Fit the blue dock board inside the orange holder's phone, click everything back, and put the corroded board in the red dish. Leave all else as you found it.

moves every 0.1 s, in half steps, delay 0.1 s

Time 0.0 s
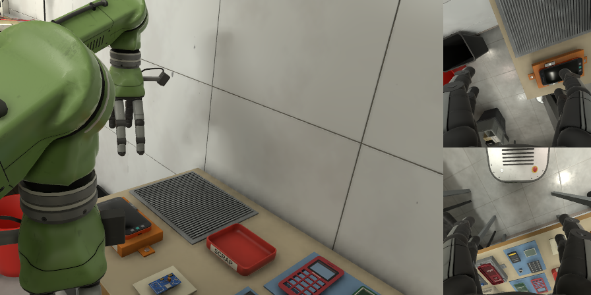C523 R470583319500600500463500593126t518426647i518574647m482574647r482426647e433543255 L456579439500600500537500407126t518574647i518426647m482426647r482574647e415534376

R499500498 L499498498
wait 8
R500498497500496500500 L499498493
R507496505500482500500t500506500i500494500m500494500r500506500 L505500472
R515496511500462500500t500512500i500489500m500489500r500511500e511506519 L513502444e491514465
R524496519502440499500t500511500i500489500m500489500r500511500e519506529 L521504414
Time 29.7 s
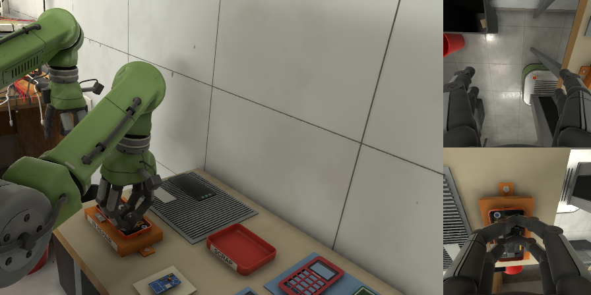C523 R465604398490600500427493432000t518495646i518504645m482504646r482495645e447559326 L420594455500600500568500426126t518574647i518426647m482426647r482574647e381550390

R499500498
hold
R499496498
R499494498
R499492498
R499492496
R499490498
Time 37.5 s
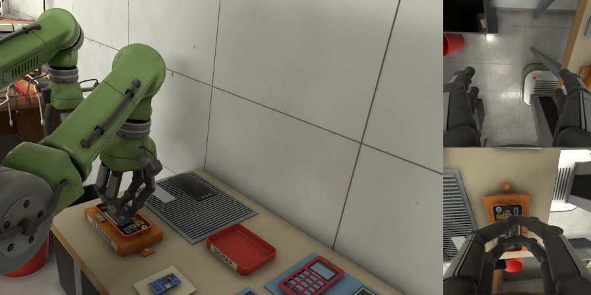C523 R465597398490599501426493433000t518492646i518506646m482506646r482493646e448556327 L420594455500600500568500426126t518574647i518426647m482426647r482574647e381550390

Rt500493500i500508501m500508500r500493500
Rt500490500i500513501m500512501r500488501
Rt500492501i500511501
Rr500494501
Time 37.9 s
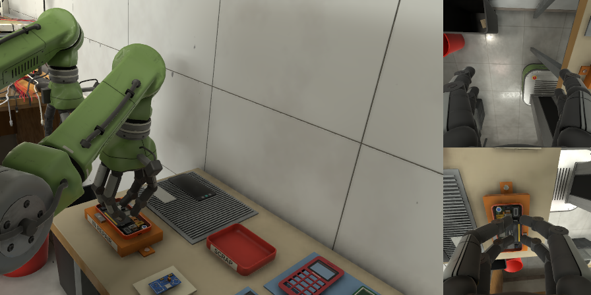C523 R465597398490599501426493433014t518484646i518514647m482514646r482485646e448556327 L420594455500600500568500426126t518574647i518426647m482426647r482574647e381550390

Ri500502500m500502500r500499500
Rt500501500
Ri500497500m500498500r500502500
Rt500504500i500495500m500496500r500504500
Rr500504500
Rt500504500i500496500m500496500r500505500
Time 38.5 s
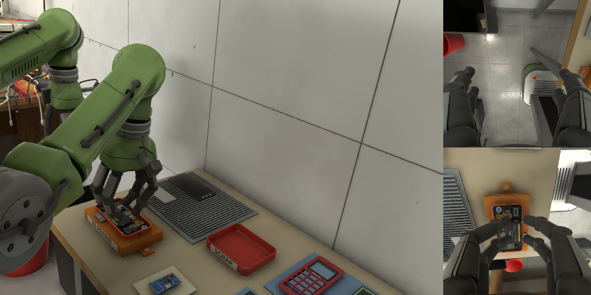C523 R465597398490599501426493433016t518484646i518516647m482516646r482484647e448556327 L420594455500600500568500426126t518574647i518426647m482426647r482574647e381550390

Rt500502499i500495498m500496498r500504498
Rt500511496i500483493m500484494r500516493
Rt500501499i500497499m500498499r500502499
Rt500509497i500487495m500488495r500513495
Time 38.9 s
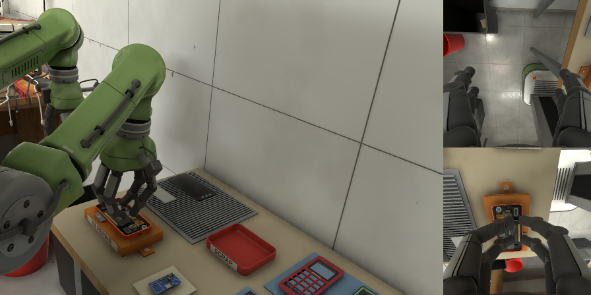C523 R465597398490599501426493433002t518490645i518508645m482509644r482491644e448556327 L420594455500600500568500426126t518574647i518426647m482426647r482574647e381550390

Rt500497502i500506503m500504503r500495503
Rt500504499i500495498m500494498r500505498
Rt500497501i500506502m500504502r500495502
Rt500498501i500505502r500496502
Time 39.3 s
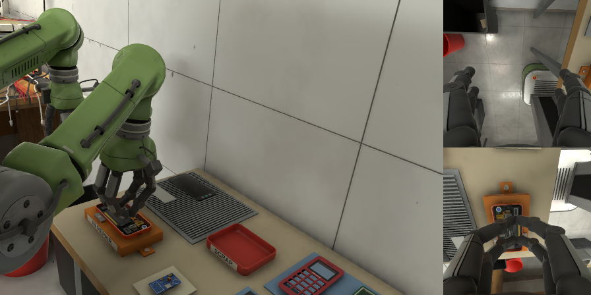C523 R465597398490599501426493433000t518492645i518505644m482507645r482493644e448556327 L420594455500600500568500426126t518574647i518426647m482426647r482574647e381550390

Rm500504502
hold
hold
R499520498
R499538498
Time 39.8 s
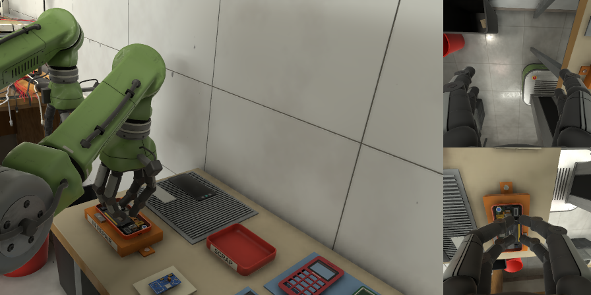C523 R465597398490599501426493433005t518489646i518511647m482511647r482489647e448556327 L420594455500600500568500426126t518574647i518426647m482426647r482574647e381550390

R499534498
R499516498
R499508498
R499504498
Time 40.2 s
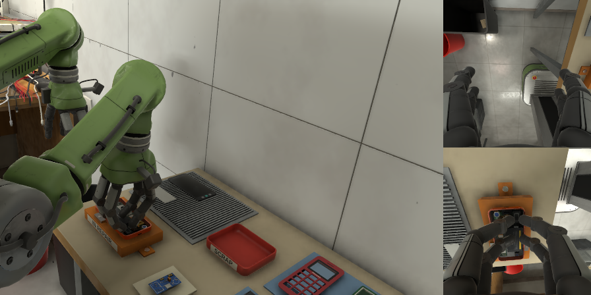C523 R465604398490599500426493433005t518489646i518511647m482511647r482489647e447559327 L420594455500600500568500426126t518574647i518426647m482426647r482574647e381550390

R499504498
Rt500501501i500498501m500497500r500503500
Rt500504501i500496501m500495500r500505500
Rm500495500r500505500
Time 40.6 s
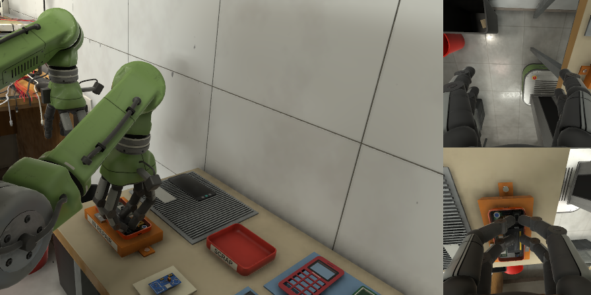C523 R465604398490600501426493433003t518490646i518509646m482511647r482489647e447560327 L420594454500600500568500426126t518574647i518426647m482426647r482574647e381550390

Rt500501500i500499500m500499500r500501500
Rt500510494i500484491m500485492r500515492
Rt500521487i500470480m500471481r500529481
Rt500526482i500461470m500463471r500537471
Ri500461471m500464473r500536473
Rm500465474
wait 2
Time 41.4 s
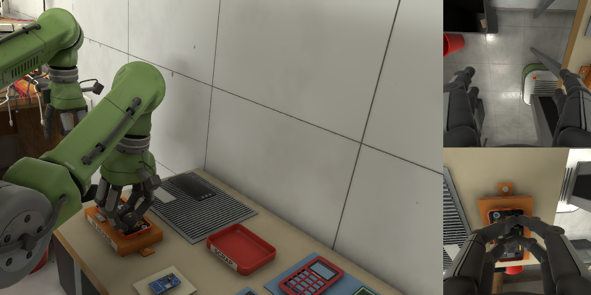C523 R464604398490600500426493433000t518494646i518508646m482505645r482495645e447559327 L420594454500600500568500426126t518574647i518426647m482426647r482574647e381550390

R501500497
R501498497
R499496498
R499494498
R499492498
R499488498
R499488498
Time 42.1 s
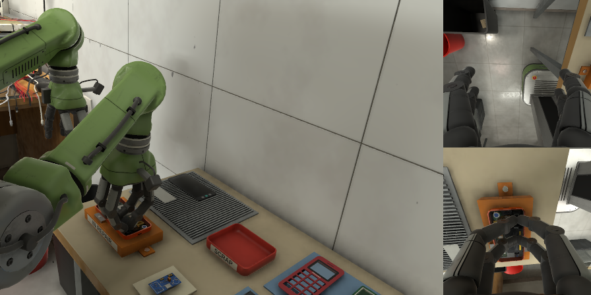C523 R465604398490599501426493433000t518494645i518508647m482505645r482495645e447559327 L420594455500600500568500426126t518574647i518426647m482426647r482574647e381550390

R499488498
R501484497
R499482498
R499480498
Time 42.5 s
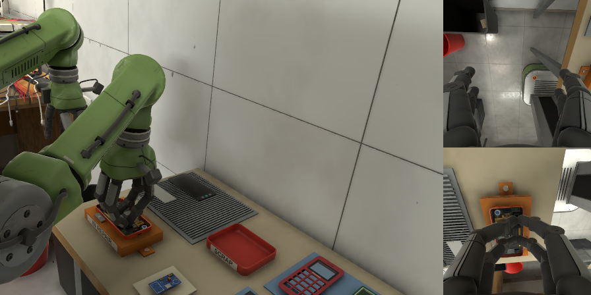C523 R465601398490600501426493433000t518494645i518508647m482505645r482495645e448558327 L420594455500600500568500426126t518574647i518426647m482426647r482574647e381550390

R499482498
R499488498
hold
hold
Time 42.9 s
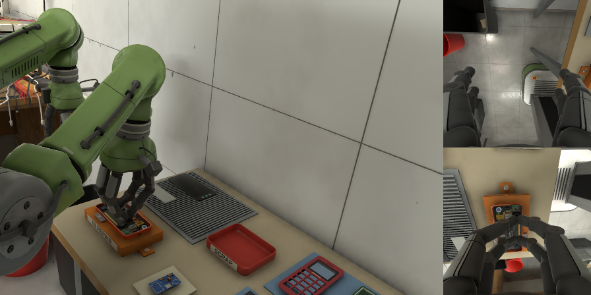C523 R465597398490600501426493433000t518494645i518508647m482505645r482495645e448556327 L420594454500600500568500426126t518574647i518426647m482426647r482574647e381550390

hold
R512500517
R529504541
R545506567501500497500
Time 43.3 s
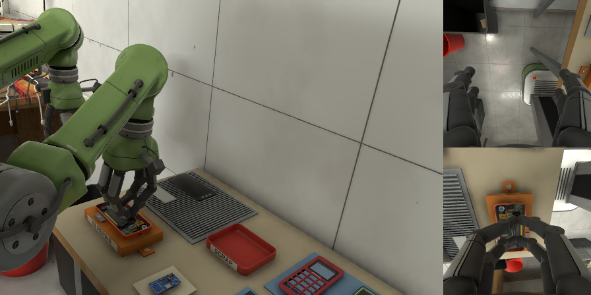C523 R466598401490599500426493433000t518494645i518508647m482505645r482495645e448556329 L420594454500600500568500426126t518574647i518426647m482426647r482574647e381550390

R557508584503500497500
R565508596
R567508600503500497500
R564508598505500496500
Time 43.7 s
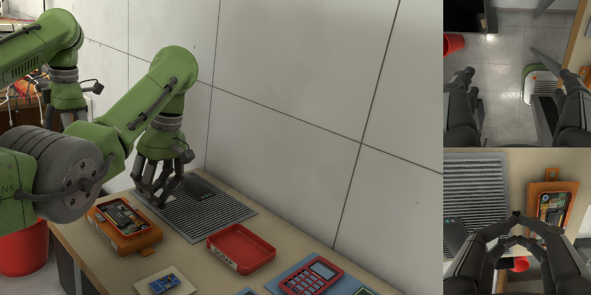C523 R479600419491600500426493433000t518494645i518508647m482505645r482495645e456553345 L420594455500600500568500426126t518574647i518426647m482426647r482574647e381550390

R559512590
R541526558
R520538527
R504532505
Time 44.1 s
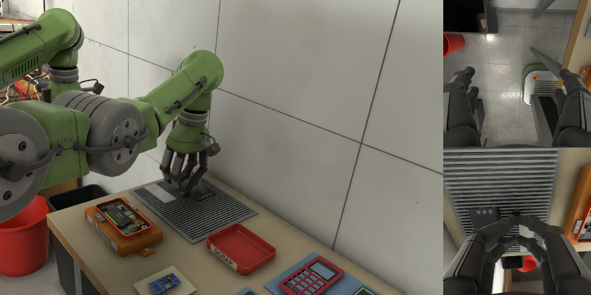C523 R489605434492600501426495433000t518494645i518508647m482505645r482495645e464547362 L420594455500600500567500426126t518574647i518426647m482426647r482574647e381550390

R500514500
hold
R499502498
hold
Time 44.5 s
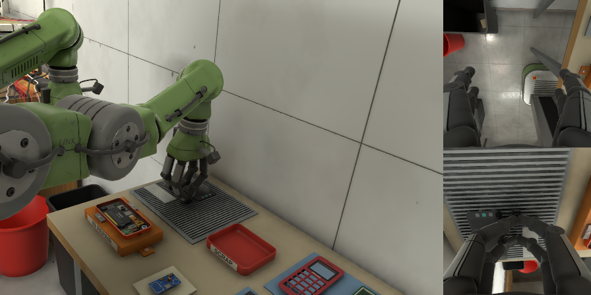C523 R489608435492600502426496433000t518494645i518508647m482505645r482495645e464548362 L420594454500600500568500426126t518574647i518426647m482426647r482574647e381550390

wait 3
Rt500521487i500467478m500471481r500529481
Rt500515492i500474485m500479488r500522488
Rt500512494i500479489m500483491r500517491
Rt500509496i500483492m500487494r500513494
